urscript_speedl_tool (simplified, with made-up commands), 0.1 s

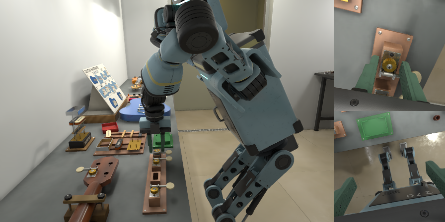R 32 92 1012, 0 100 0, -4 0 100, 110. L -53 379 783, 0 100 0, 100 0 1, 34. Base. Camera 430, -1 28 96, 100 4 0

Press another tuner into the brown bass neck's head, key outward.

right: speedl(in_tool([0.000, 0.000, 0.000, 0.00, 0.00, 0.00]), a=5)
right: rq_move(0)
left: speedl(in_tool([0.000, 0.000, 0.000, 0.00, 0.00, 0.00]), a=5)
left: rq_move(255)
set_base([0.000, 0.000, 0.00])
